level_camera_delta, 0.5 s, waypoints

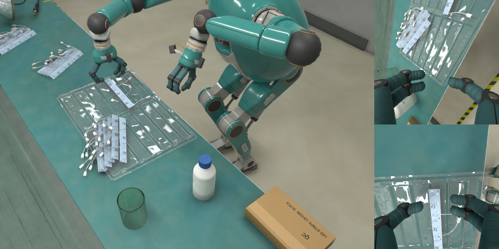R -298 830 1088, 2 100 0, 82 -1 57, 46, tips 0 -32 130, 12 31 131, -12 31 131. L -27 725 883, -35 87 -34, 46 48 75, 39, tips 0 29 129, 12 -28 131, -12 -27 130. Camera 861, 0 70 71, 100 0 0

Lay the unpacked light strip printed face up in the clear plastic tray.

R510449513474500523502t500499500i500501500m500501500 L500500500t500500500i500501500m500500500
